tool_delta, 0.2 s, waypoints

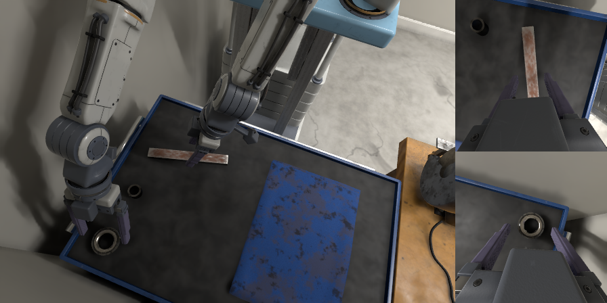R -213 589 88, -7 91 -42, -98 0 18, 80. L -44 590 281, -34 94 2, 7 0 100, 50. Camera 629, 7 90 43, 100 -7 0

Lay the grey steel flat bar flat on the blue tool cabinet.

R500499511499499501500 L501500511
